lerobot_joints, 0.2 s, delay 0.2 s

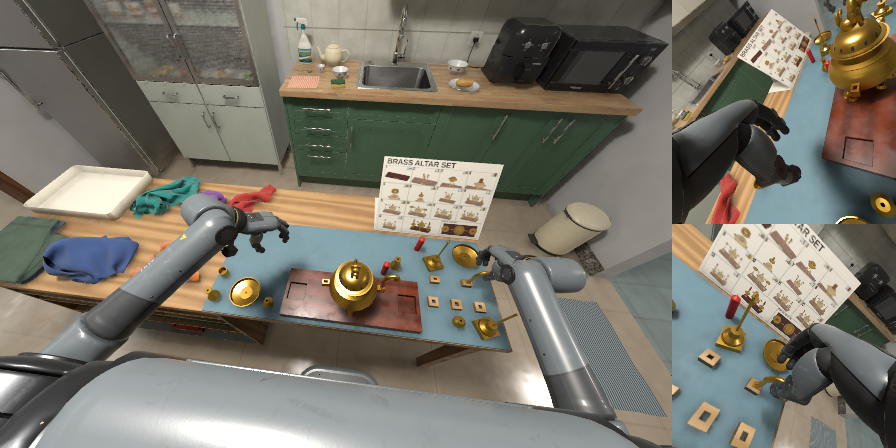R joints -14 32 2 109 29 -57 5, 480 -415 136, 0 -1 -100, 100 0 0, 31, tips 16 23 124, 26 71 125, 6 71 125, -13 40 66. L joints -7 50 -12 128 54 -64 -13, 455 233 214, 0 1 -100, -70 71 0, 52, tips 17 -12 123, 27 -81 125, 6 -81 125, -13 -40 66. Torso joints 806. Base. Camera 124 8 772, 60 7 -80, 11 -99 0
{"right_j1.pos": -13.5, "right_j2.pos": 32.3, "right_j3.pos": 2.2, "right_j4.pos": 109.0, "right_j5.pos": 28.9, "right_j6.pos": -57.3, "right_j7.pos": 5.4, "right_grip.pos": 32, "right_thumb_x.pos": 16.4, "right_thumb_y.pos": 23.3, "right_thumb_z.pos": 124.1, "right_index_x.pos": 25.7, "right_index_y.pos": 70.7, "right_index_z.pos": 124.9, "right_middle_x.pos": 5.6, "right_middle_y.pos": 70.5, "right_middle_z.pos": 124.6, "right_ring_x.pos": -13.1, "right_ring_y.pos": 40.1, "right_ring_z.pos": 66.3, "left_j1.pos": -7.3, "left_j2.pos": 49.6, "left_j3.pos": -12.0, "left_j4.pos": 128.4, "left_j5.pos": 54.2, "left_j6.pos": -64.5, "left_j7.pos": -12.8, "left_grip.pos": 54, "left_thumb_x.pos": 16.6, "left_thumb_y.pos": -12.3, "left_thumb_z.pos": 123.4, "left_index_x.pos": 26.7, "left_index_y.pos": -81.0, "left_index_z.pos": 124.9, "left_middle_x.pos": 5.6, "left_middle_y.pos": -80.8, "left_middle_z.pos": 124.8, "left_ring_x.pos": -13.1, "left_ring_y.pos": -40.1, "left_ring_z.pos": 66.2, "t1.pos": 805.7, "forward.pos": 0.0, "left.pos": 0.0, "turn_left.pos": 0.0}

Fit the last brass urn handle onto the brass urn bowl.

{"right_j1.pos": -13.1, "right_j2.pos": 31.3, "right_j3.pos": 1.0, "right_j4.pos": 106.1, "right_j5.pos": 28.0, "right_j6.pos": -54.8, "right_j7.pos": 4.7, "right_grip.pos": 32, "right_thumb_x.pos": 16.4, "right_thumb_y.pos": 23.3, "right_thumb_z.pos": 124.1, "right_index_x.pos": 25.5, "right_index_y.pos": 70.7, "right_index_z.pos": 124.8, "right_middle_x.pos": 5.6, "right_middle_y.pos": 71.1, "right_middle_z.pos": 123.9, "right_ring_x.pos": -13.3, "right_ring_y.pos": 40.1, "right_ring_z.pos": 66.4, "left_j1.pos": -7.3, "left_j2.pos": 49.6, "left_j3.pos": -12.1, "left_j4.pos": 128.3, "left_j5.pos": 54.2, "left_j6.pos": -64.5, "left_j7.pos": -12.7, "left_grip.pos": 55, "left_thumb_x.pos": 16.7, "left_thumb_y.pos": -12.1, "left_thumb_z.pos": 123.3, "left_index_x.pos": 27.0, "left_index_y.pos": -81.2, "left_index_z.pos": 124.9, "left_middle_x.pos": 5.6, "left_middle_y.pos": -80.9, "left_middle_z.pos": 124.7, "left_ring_x.pos": -13.3, "left_ring_y.pos": -39.9, "left_ring_z.pos": 65.7, "t1.pos": 805.7, "forward.pos": 0.0, "left.pos": 0.0, "turn_left.pos": 0.0}
